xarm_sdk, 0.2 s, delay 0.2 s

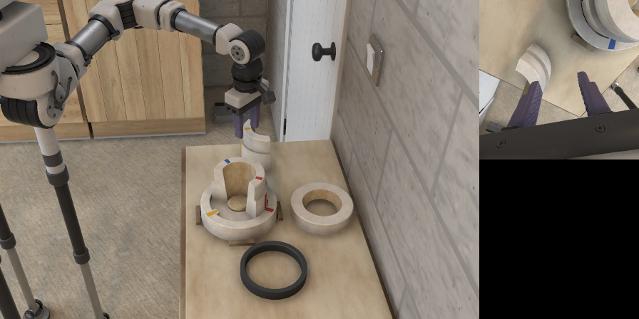R 634 264 171, 0 1 -100, -41 -91 -1, 48. Base. Camera 955 -824 971, -23 75 -62, 96 30 0
arm.set_servo_cartesian([633.6, 263.6, 170.6, -179.3, 0.3, -24.0])
arm.set_gripper_position(372)
base.move(0.0, 0.0, 0.0)

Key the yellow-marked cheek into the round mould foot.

arm.set_servo_cartesian([625.8, 316.4, 150.9, -176.6, 0.4, -42.1])
